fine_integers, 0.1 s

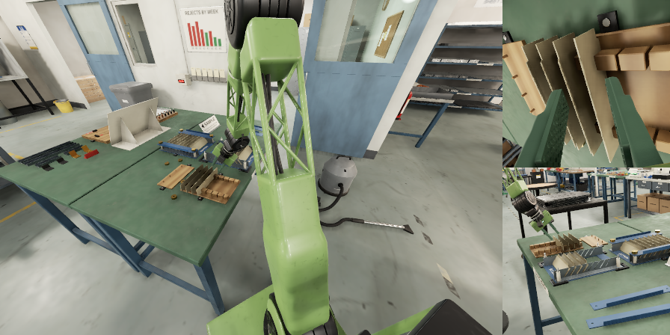R 744 6 91, 41 37 -83, -61 -57 -55, 36. Base. Camera 18 156 628, 72 -35 -60, -44 -90 0
74390,634,9060,-23742,10384,-3176,3600,0,0,0

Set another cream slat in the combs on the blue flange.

71407,3009,9396,-22905,10050,-3489,3600,-2,6,0
